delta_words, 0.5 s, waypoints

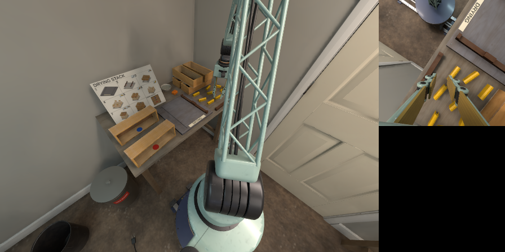R 229 603 841, -1 100 0, -94 -1 35, 38. Base. Camera 690, 0 76 65, 100 0 0

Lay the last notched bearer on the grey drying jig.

R right 84 down 8 away 14 cw 24 tipright 1
